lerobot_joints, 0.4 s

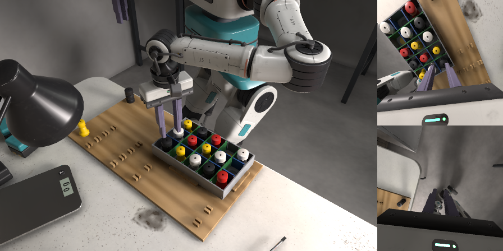R joints 88 69 -70 133 -78 104 -58, 318 -269 210, 0 0 -100, -84 -54 0, 24. L joints 80 64 -85 117 85 -90 -39, 397 289 104, -1 1 -100, 100 -2 -1, 35. Torso joints 308. Base. Camera 637 828 669, -36 -64 -68, -87 49 -1
{"right_j1.pos": 87.7, "right_j2.pos": 69.1, "right_j3.pos": -70.1, "right_j4.pos": 132.8, "right_j5.pos": -78.2, "right_j6.pos": 103.6, "right_j7.pos": -57.8, "right_grip.pos": 18, "left_j1.pos": 80.4, "left_j2.pos": 64.4, "left_j3.pos": -84.6, "left_j4.pos": 116.9, "left_j5.pos": 85.0, "left_j6.pos": -89.7, "left_j7.pos": -39.0, "left_grip.pos": 27, "t1.pos": 308.3, "forward.pos": 0.0, "left.pos": 0.0, "turn_left.pos": 0.0}

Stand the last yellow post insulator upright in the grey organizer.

{"right_j1.pos": 87.6, "right_j2.pos": 69.2, "right_j3.pos": -70.1, "right_j4.pos": 132.8, "right_j5.pos": -78.2, "right_j6.pos": 103.5, "right_j7.pos": -57.9, "right_grip.pos": 18, "left_j1.pos": 81.7, "left_j2.pos": 42.4, "left_j3.pos": -84.3, "left_j4.pos": 97.0, "left_j5.pos": 83.8, "left_j6.pos": -91.1, "left_j7.pos": -37.1, "left_grip.pos": 27, "t1.pos": 308.6, "forward.pos": 0.0, "left.pos": 0.0, "turn_left.pos": 0.0}
